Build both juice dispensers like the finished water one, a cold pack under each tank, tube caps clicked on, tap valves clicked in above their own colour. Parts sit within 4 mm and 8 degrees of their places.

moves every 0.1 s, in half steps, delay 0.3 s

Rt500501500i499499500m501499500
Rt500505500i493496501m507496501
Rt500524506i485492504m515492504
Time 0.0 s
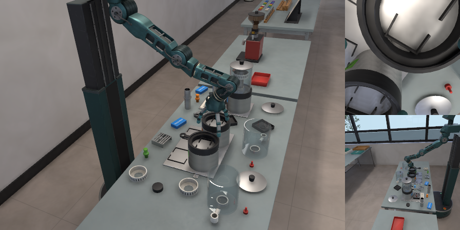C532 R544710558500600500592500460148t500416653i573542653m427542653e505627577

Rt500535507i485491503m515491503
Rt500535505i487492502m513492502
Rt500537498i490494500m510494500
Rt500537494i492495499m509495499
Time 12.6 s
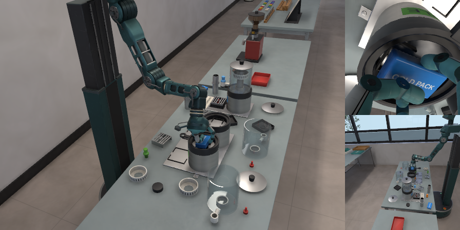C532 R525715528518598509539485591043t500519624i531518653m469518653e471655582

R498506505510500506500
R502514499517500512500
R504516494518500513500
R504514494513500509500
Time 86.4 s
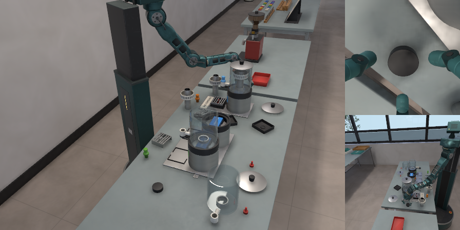C532 R604738695500600500401500515076t500454652i540523652m460523652e522674685

R500510500t500505500i496497500m504497500
R500522500
R500526500500502500500t500505500i496497500m504497500
R500524500t500505500i496497500m504497500
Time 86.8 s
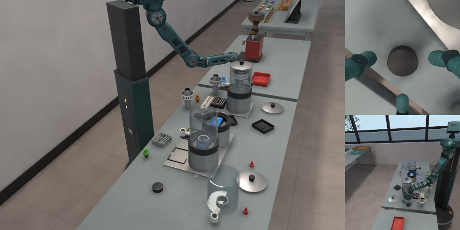C532 R604738695500600500401500515074t500455652i539523653m461523653e522674685

R500522500t500505500i496497500m504497500
R500522500t500505500i495497500m504497500
R499518498t500505500i495497500m505497500
R500514500t500504500i495497500m504497500
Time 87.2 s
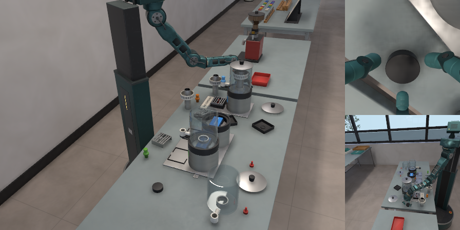C532 R604743695500600500401500516061t500462652i534520653m466519653e523673685

Rt500504500i495497500m504497500
Rt500504500i495497500m505497500
R500500500t500504500i495497500
Rt500506498i492495497m508495497
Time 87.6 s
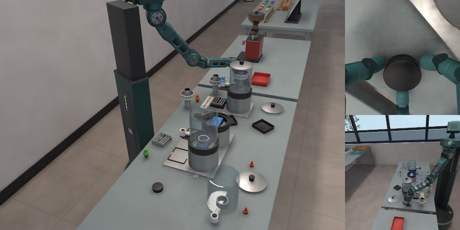C532 R604746695500600500401500516049t500467652i528516653m471517653e524673686

Rt500518493i477487489m523487489
Rt500529486i465480477m535480477
Rt500531484i463479474m538478474
Ri464479476m537479476
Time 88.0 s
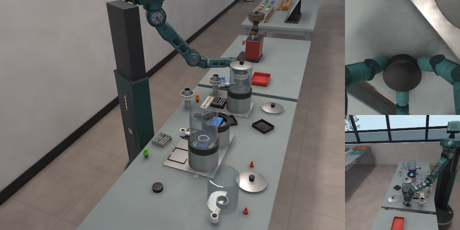C532 R604746695500600500401500516044t500469652i526515652m473515652e524673686

R498494501
R499474503
R497450508500498500500
R485436537498492501500
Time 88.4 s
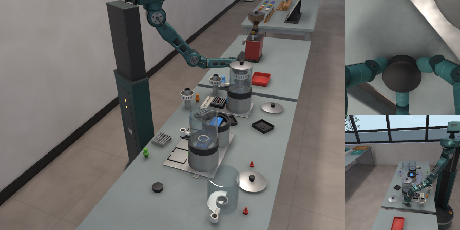C532 R604746695500600500401500516042t500470651i525514651m474515652e524673686

R471434566498488501500
R463438586500484500500
R458442591501484502500
R455446592499484503500
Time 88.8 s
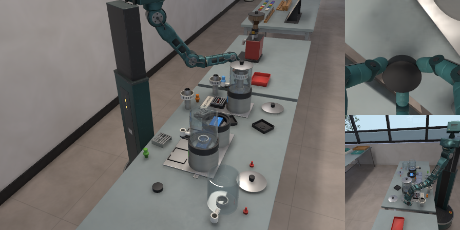C532 R601735702500600499401500511042t500470651i525514651m474515652e520675688

R452448591498484501500
R450450592500482500500
R448450592500482500500
R445452591500484500500
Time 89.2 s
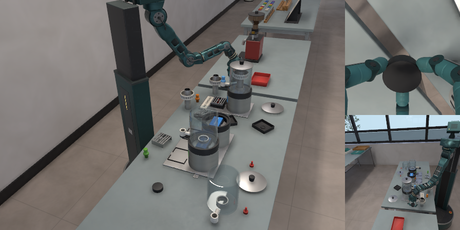C532 R592723721500600499400500500042t500470651i525514651m474515652e515677695

R442454590500484500500
R441454591500484500500
R441456588500484500500
R441458583500486500500
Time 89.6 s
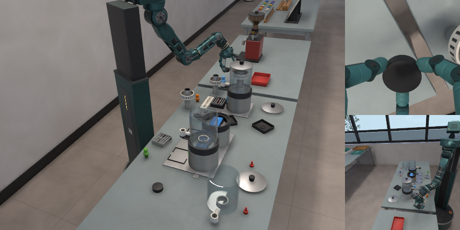C532 R581713739501600499401501488042t500470651i525514651m474515652e511676702

R445462577500486500500
R452468565500488500500
R464474549501492502500
R480484528503496501500
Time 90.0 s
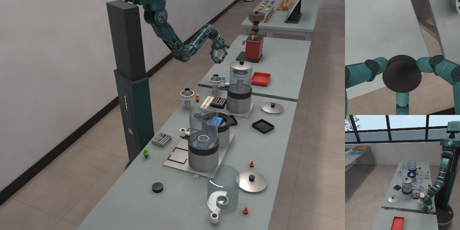C532 R569705757502600498403502477042t500470651i525514651m474515652e508674711

hold
hold
hold
hold
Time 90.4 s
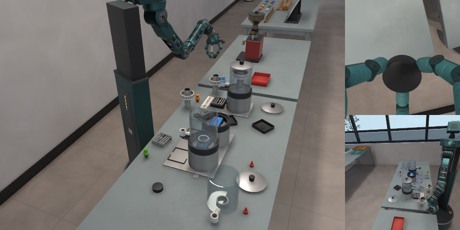C532 R564701763502600499404502473042t500470651i525514651m474515652e507673714

B500500499
B496500489
B489500472
Rm536478476 B481501453
R499496494500500500500m536478476 B477501442
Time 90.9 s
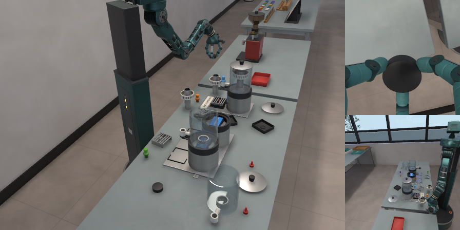C532 R564701763502600499404502474042t500470651i525514651m474515652e507673714

Rm536478476 B477501442
Rm536478476 B481501452
Rm536477476 B488500468
Rm536477476 B493500485
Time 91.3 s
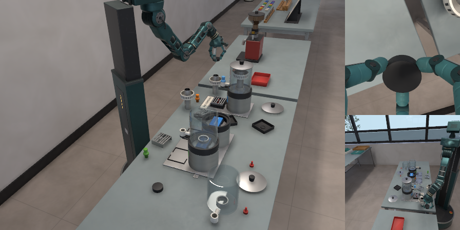C532 R570701744502600499401502486042t500470651i525514651m474515652e507673702

R503504505m536477476 B489500486
Rm536477476 B477501471
Rm536477476 B464502451
Rm536477476 B454503438
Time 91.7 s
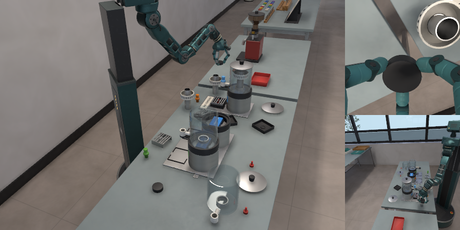C532 R572702731501600499400501495042t500470651i525514651m474515652e505673696

R492492493m536477476 B449503433
Rm536477476 B450503434
Rm536477476 B457502442
Rm536477476 B467502456
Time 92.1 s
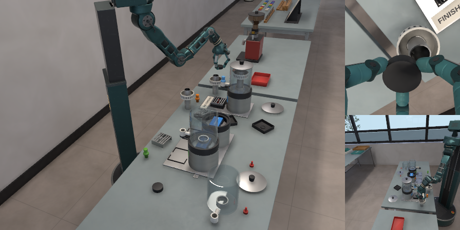C532 R567701708501600498400501509042t500470651i525514651m474515652e494673681

Rm536477476 B480501474
R505502502m536477476
R504502504m536477476
Rm536477476
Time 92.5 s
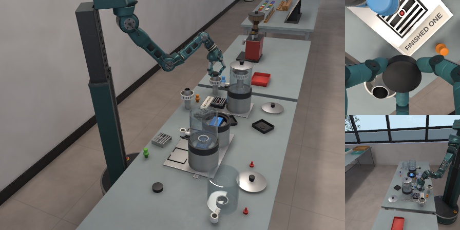C532 R557701684501600498403502524042t500470651i525514651m474515652e483673669

Rm536477476
Rm536477476
Rm536477476
Ri465480477m536477476
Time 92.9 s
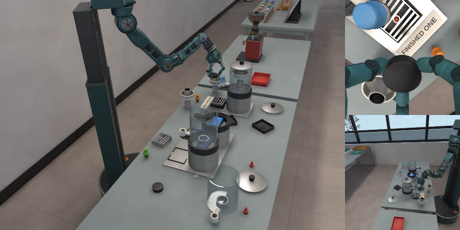C532 R557701684501600498403501525042t500470651i525514651m474515652e483673669

Rm536477476
Rm536477476
Rm536477476
R499498503m536477476
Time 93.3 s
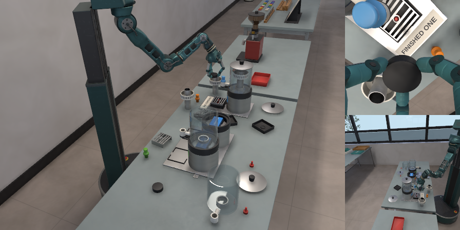C532 R556701684501600498403502525042t500470651i525514651m474515652e483673669

R501496520500494500500m536477476
R505494540500486500500m536477476
R513494565500476500500m536477476
R517496583501470502500m536477476
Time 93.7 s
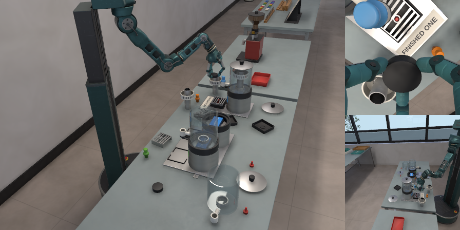C532 R557701684501600498403502524042t500470651i525514651m474515652e483672670

R522498592503466501500m536477476
R524504591503466501500m536477476
R520520571503474501500m536477476
R514534549503482501500m536477475
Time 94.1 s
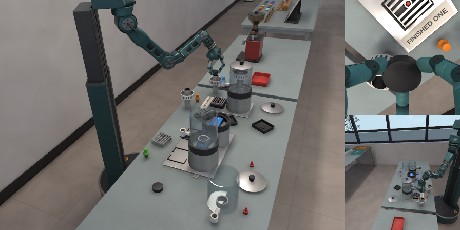C532 R559700698500600499400501507042t500470651i525514651m474515652e487668676

R507542523502490499500m536477475
R502538508m536477475
R499524498m536476475
Rm536476475
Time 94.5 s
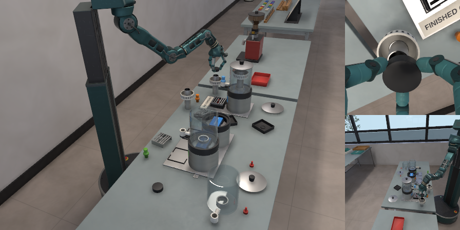C532 R563705712500600500401500490042t500470651i525514651m474515652e489664681

Rm536476475
Rm536476475
Rm536476475
R502504499m536476475
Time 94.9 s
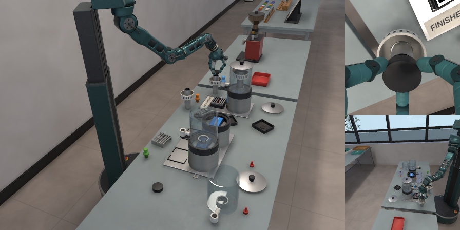C532 R563709712500600500401500489042t500470651i525514651m474515652e488665680

R502508499m536476475
R502512499m536476475
R502512499m536476475
R502512499m536476475
R500512500m536476475
